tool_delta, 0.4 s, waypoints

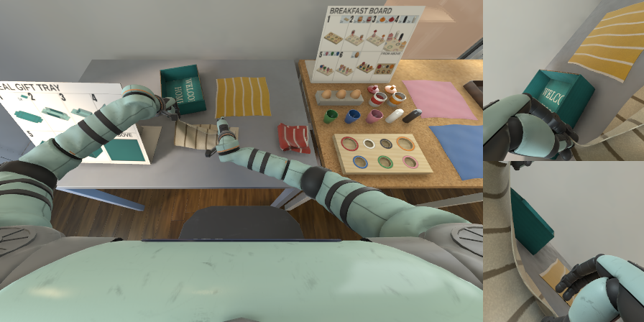R -84 578 430, -9 87 49, -15 -50 85, 31, tips 13 18 104, 18 61 105, 3 61 105. L -253 498 429, 0 100 3, -8 3 -100, 0, tips 12 -43 103, 19 -44 106, 4 -32 101. Base. Head 0 60. Camera 1403, 0 90 43, 100 0 0

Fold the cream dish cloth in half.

R484497499500500500501t500500500i500500500m500499499 L500500500t505474484i496524487m500503498
